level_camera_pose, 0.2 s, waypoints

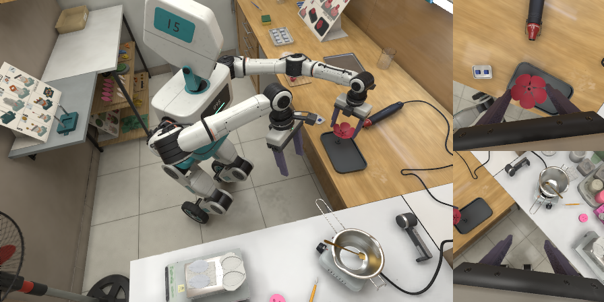R 133 711 465, 21 96 -17, -62 0 -78, 86. L 414 895 737, 0 100 0, 70 0 -72, 92. Base. Camera 990, -10 80 59, 99 12 0
R533678366521596483438500422086 L604724434500600500570500428092 B500500500

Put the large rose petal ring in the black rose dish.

L603725434500600500569500427087
